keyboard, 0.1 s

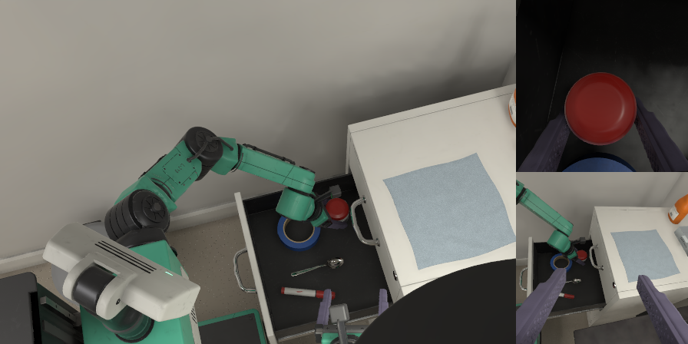R 55 1136 288, 13 64 76, 99 -13 -5, 80. L 45 1688 650, 45 86 22, 43 0 -90, 61. Camera 2185, -9 90 42, 100 9 0

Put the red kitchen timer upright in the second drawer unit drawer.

L> f4 x10
